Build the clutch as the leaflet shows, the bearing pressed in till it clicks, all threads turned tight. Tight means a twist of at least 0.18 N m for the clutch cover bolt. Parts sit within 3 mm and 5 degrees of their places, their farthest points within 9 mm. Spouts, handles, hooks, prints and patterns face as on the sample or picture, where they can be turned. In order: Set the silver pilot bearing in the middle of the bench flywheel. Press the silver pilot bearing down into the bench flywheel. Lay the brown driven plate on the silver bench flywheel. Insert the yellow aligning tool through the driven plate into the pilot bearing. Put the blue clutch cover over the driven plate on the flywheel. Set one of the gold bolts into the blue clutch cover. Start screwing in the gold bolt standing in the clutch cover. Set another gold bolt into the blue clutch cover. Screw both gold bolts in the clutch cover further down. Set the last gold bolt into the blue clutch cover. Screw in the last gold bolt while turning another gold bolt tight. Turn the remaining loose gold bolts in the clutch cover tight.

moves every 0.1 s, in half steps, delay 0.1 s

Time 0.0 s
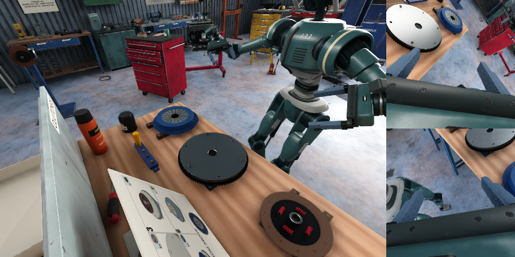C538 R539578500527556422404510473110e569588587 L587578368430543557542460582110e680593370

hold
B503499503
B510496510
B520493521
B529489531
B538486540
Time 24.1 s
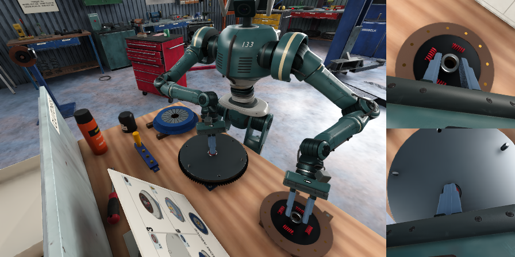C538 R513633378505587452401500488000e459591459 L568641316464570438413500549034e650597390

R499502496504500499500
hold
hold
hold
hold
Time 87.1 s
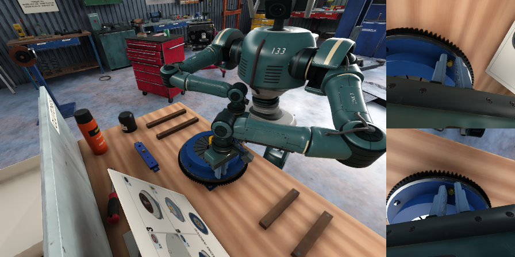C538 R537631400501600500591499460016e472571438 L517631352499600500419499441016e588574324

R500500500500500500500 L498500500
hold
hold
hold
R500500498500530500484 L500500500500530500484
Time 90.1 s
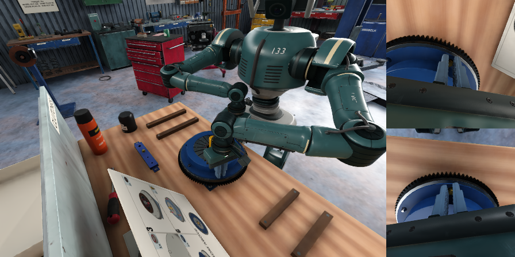C538 R538631399501600500576500435010e472572438 L517632352499600500406499467010e588573324

R501502494500606500500 L494500501500606498500
R501502494500600500500 L494500501500600500500
R499500496500562500500 L496500501500562500500
R500500498500522500500 L500500500500522500500
hold
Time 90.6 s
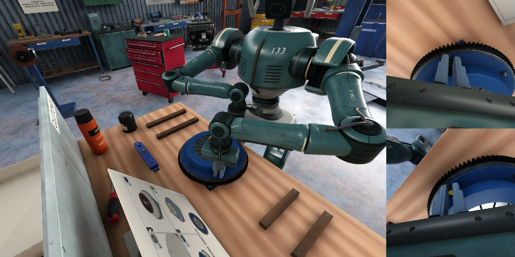C538 R538631398501600499509499400010e473577438 L515632352500600500409500542010e586571324

hold
R498500502500472500510 L502500500500472500510
R498500502500444500506 L504500499500444500506
R499500504500418500500 L506500499500418500500
R499502504500398500500 L506500501500398502500
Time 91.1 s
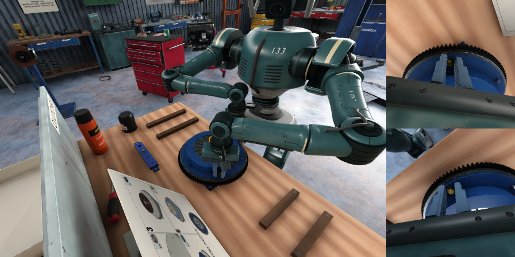C538 R538631399501600499529499404017e473576438 L516632352500600500403500523015e586571324

R497500505500390500500 L506500501500390502500e504506499
R497500505500396500500 L504500501500398500500
R496500503500436500500 L502500502500436500500
R500500500500478500500 L500500502500476500500
R500500500 L500500500500496500500
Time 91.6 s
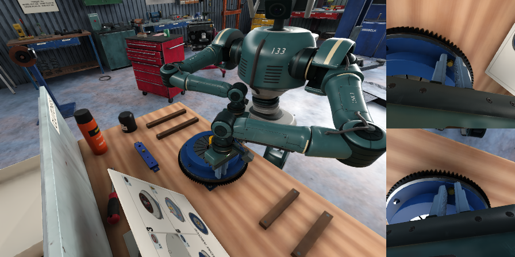C538 R537631400501600500592500461016e472571438 L517632353500600500420499440016e588573324

hold
R500500500500506500484 L500500500500506500484
R502500500500530500500 L500500500500530500500
R502500498500560500500 L498500498500560500500
R504500497500584500500 L496500499500586498500
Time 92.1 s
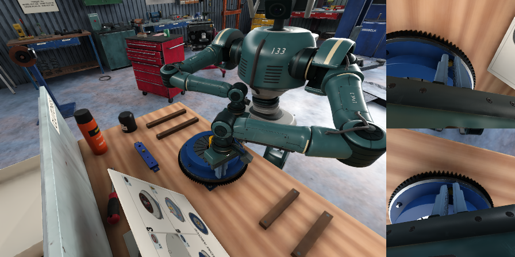C538 R537631399501600500585500447010e472571438 L517632352499600500412499453010e588573324

R503500495502600500500 L496500499500600498500
R501500496502606500500 L494500501500606498500
R501500496500600500500 L494500501500598498500
R499500496500562500500 L496500503500562500500
L500500500500522500500
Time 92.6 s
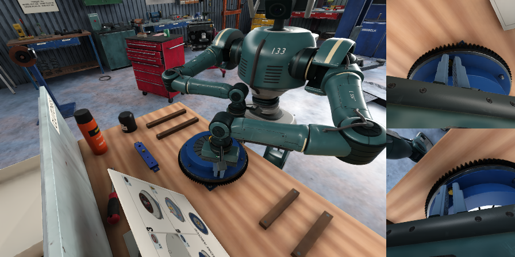C538 R538631398501600500513500401010e473576438 L515632352500600500408500539010e586571324

R500500500
hold
R500500500500496500510 L500500500500496500510
R500500502500474500506 L502500500500474500506
R498500502500446500500 L504500499500446500500
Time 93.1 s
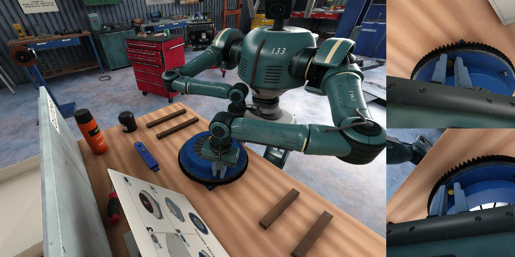C538 R538631398501600500510500401014e473577438 L515632352499600500409500542016e586571324

R499500504498418500500 L506500499500418500500e502500500
R497500505498400500500 L506500501500398502500
R497500505500392500500 L504500501500390502500
R497500505500396500500 L505502503500396500500
R498500502500434500500 L502500502500436500500
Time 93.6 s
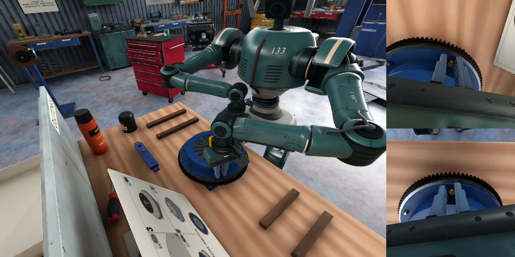C538 R537631399501600500583499444016e472572438 L517632352499600500410499456016e587572324

L502500502500478500500
hold
R500500500500500500500
hold
R500500500500506500484 L498500500500506500484
R502500498500530500500 L498500498500530500500
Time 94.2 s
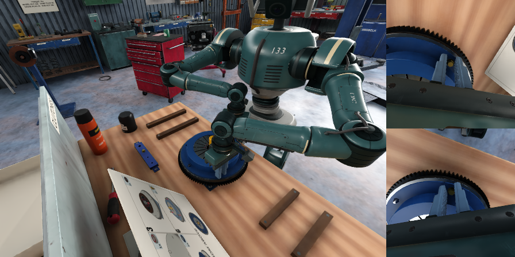C538 R537631400501600500592500461016e472570438 L517632353500600500420500440016e588573324

R502500498500560500500 L498500498500560500500
R501500496500584500500 L498500498500584500500
R501500496500600500500e507528503 L496500499500600498500
R501500496500606500500 L494500501500606498500
R499500496502600500500 L494500501500600498500
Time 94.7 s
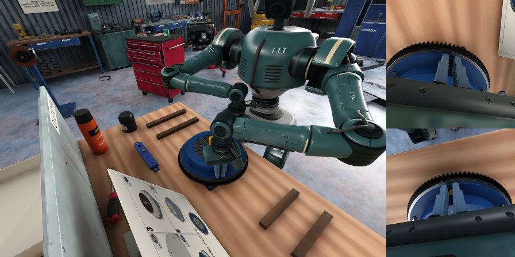C538 R538631399501600500554499416010e473574438 L516632352499600500400499496010e587572324

R499500496502562502500 L498500500500562500500
R498500498500522502500 L500500500500522500500
hold
hold
R498500502500472500510 L502500500500472500510
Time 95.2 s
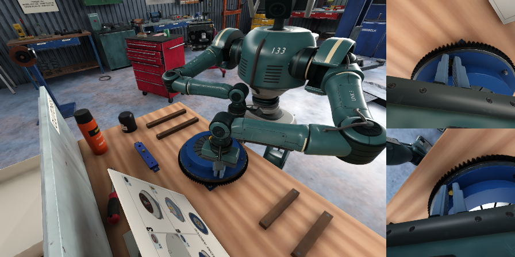C538 R538631398501600500509500400010e474578438 L515632352499600500410499543010e586571324

R496498503500442500506 L504500499500444500506
R497498505498416500500 L504500499500418500500e500500500
R499500504498398500500 L506500499500398500500
R497500505500390500500 L506500501500390502500
R497500505500398500500 L505500503500396502500
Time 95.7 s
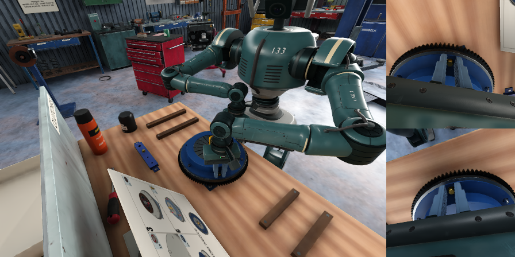C538 R537631399501600499563499422016e473574438 L516632352500600500401500485016e587572324

R498500502500436500500 L502500502500436500500
L500500500500478500500
R500500500500496500500 L500500500
hold
hold
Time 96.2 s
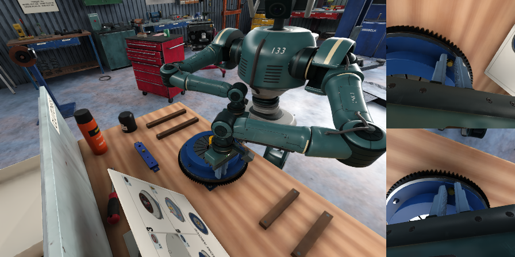C538 R537631400501600500592500461016e472571438 L517632353499600500420499440016e588573324

R500500500500532500484 L498500498500530498484
R502500498500564500500 L496500499500564498500
R502500498502586500500 L494500499500586500500
R501500496502600500500 L494500499500600500500
R501500496500606502500 L494500501500606498500
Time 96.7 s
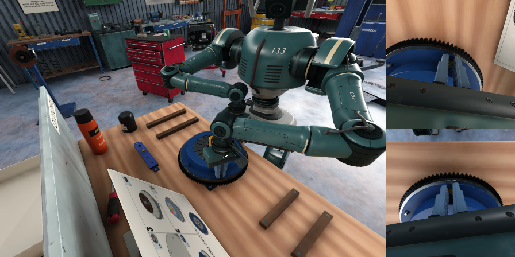C538 R538631399501600500569499428010e472573438 L516632352499600500403499476010e587572324

R501500496500600502500 L494500501500600498500
R499500496500562500500 L496500501500562500500
R500500498500522500500 L498500500500522500500
hold
R498500500
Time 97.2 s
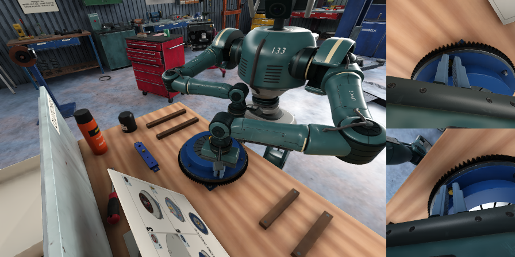C538 R538631398501600499509499400010e474577438 L515632352500600500410500543010e586571324

R498500500500496500510 L500500500500494500510
R498500502500474500506 L502500500500472500506
R499500504500446500500 L504500499500446500500e504496497
R501500504500418500500 L506500499500420500500
R499500504500398500500 L506500499500400502500
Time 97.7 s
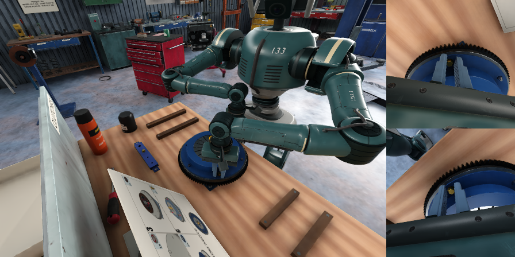C538 R538631399501600500529499404016e473576438 L516632352500600500403500523016e586571324

R497500505500390498500 L506500501500390502500
R496500503500396498500 L507502503500396500500
R498500500500436500500 L503500504500436500500
R498500500500478500500 L500500502500478500500
hold
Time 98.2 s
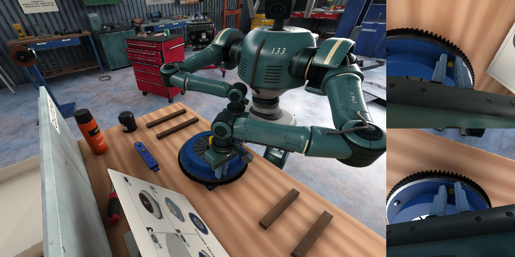C538 R537631399501600500591499460016e472570438 L517632353500600500419500441016e587573324

hold
R502500500500530500484 L498500498500530500484
R504500499500564502500 L497500496500562500500
R504500497500586502500 L496500499500586498500
R504500497500600500500 L494500499500600498500
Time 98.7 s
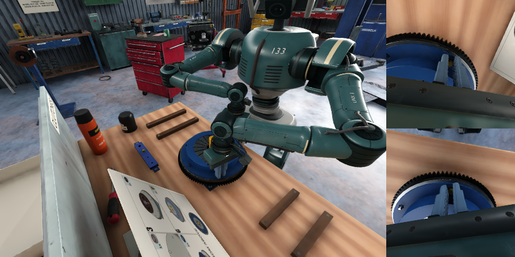C538 R537631399501600500581499441010e472572438 L517632352499600500408499460010e587573324

R501500496502606500500 L494500501500606500500
R501500496502598500500 L494500501500598500500
R502500498500562500500 L496500501500562498500
L498500500500522500500
hold
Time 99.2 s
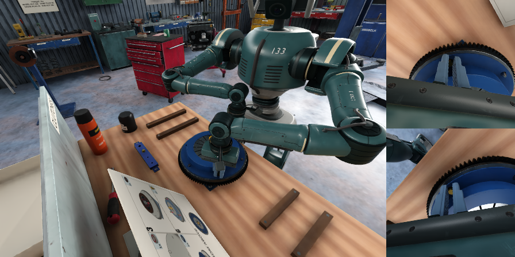C538 R538631398501600500510500401010e473576438 L515632352500600500409500541010e586571324

R500500500500500500500
R500500500500496500510 L500500500500496500510
R500500502500474500506 L500500500500474500506
R501500504500446500500 L502500500500446500500
R499500504500418500500 L506500499500418502500e508498497
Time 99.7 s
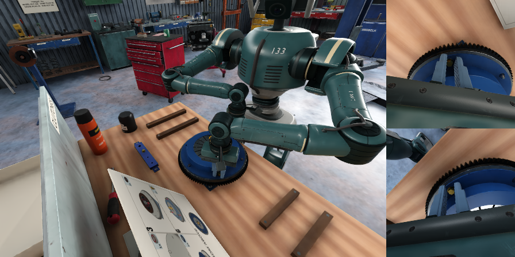C538 R538631399501600500523500403016e473576438 L515632352500600500404500530016e586571324

R497500505498400500500 L508500499500398502500
R497500505498392498500 L506500501500390500500
R496500503500396500500 L505500503500396500500
R498500502500434500500 L503500504500436500500
L502500500500478500500
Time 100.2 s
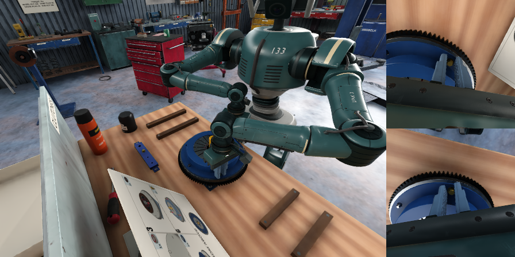C538 R537631400500600500590500457016e472570437 L517632353500600500418500443016e587573324

hold
hold
R502500498500530500484 L500500500500530500484
R502500498500562500500 L498500498500564500500
R504500497500586500500 L495500497500586500500
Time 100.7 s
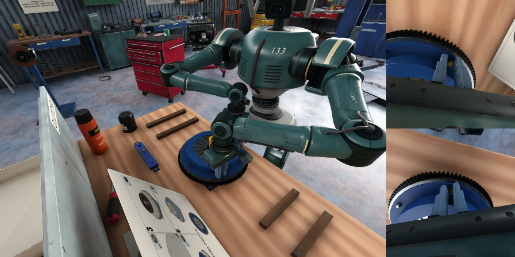C538 R537631400501600500585499447010e472570438 L517632352499600500412499453011e587573324

R503500495502602502500e506530501 L494500499500600498500
R501500496502606500500 L494500501500606498500
R501500496500598500500 L494500501500600500500
R500500498500562500500 L496500501500562500500
hold
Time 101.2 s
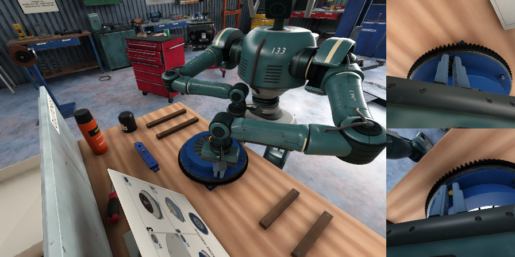C538 R538631398501600500513499401010e474577438 L515632352500600500408500539010e586571324

hold
L500500500500500500500
R498500500500496502510 L500500500500496500510
R498500502500474502506 L500500500500474500506
R498500502500446500500 L502500500500446500500
R499500504500418498500 L506500499500418500500
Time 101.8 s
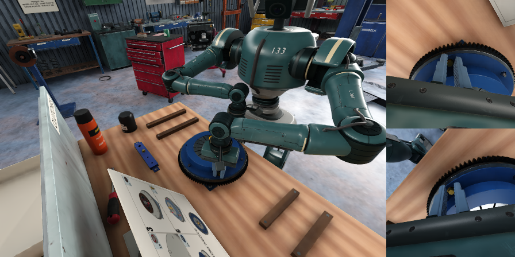C538 R538631398500600500517499401016e474577438 L515632352500600500406500535016e586571324

R499500504500398500500 L506500499500400500500
R497500505500390500500 L506502501500392502500
R497500505500398498500 L507500503500396502500e504504499
R496500503500436500500 L504500501500434500500
hold
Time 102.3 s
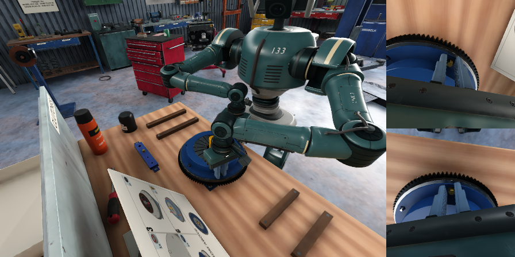C538 R537631400501600500588499452016e472571438 L517632352499600500415500448016e588573324

R500500500500496500500
hold
hold
R502500498500532500484 L498500500500530500484
R504500497500564500500 L496500499500562500500
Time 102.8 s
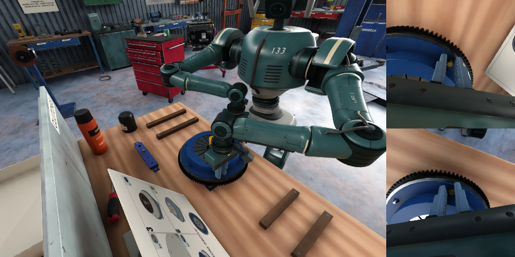C538 R537631400501600500592500462016e472571438 L517632353500600500420500440016e587573324

R504500497500586500500 L496500499500586498500
R503500495500600500500 L494500499500600498500
R501500496502606500500 L494500499500606500500
R501500496502600500500 L494500501500600500500
R500500498500562502500 L496500501500562500500
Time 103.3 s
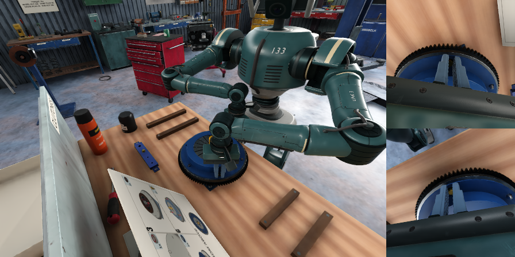C538 R538631399501600500536499407010e473575438 L516632352500600500401500516010e586571324

R500500500500522502500 L498500500500522500500
hold
hold
R500500500500498500513 L500500500500472500510
R500496502 L502500500500442500506
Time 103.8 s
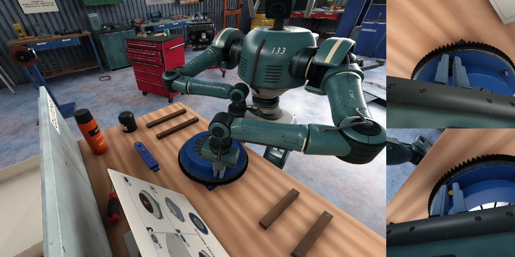C538 R538631398500600500508500400010e474577438 L515632352500600500410500543010e586571324

R505470505500500500500 L504500499500418502500
R505444507500504500500 L506500499500398502500e504506499
R485436508500516500500 L508500501500390500500
R454440507500528500500 L507500503500396500500
R420462503500534500500 L503502504500436500500
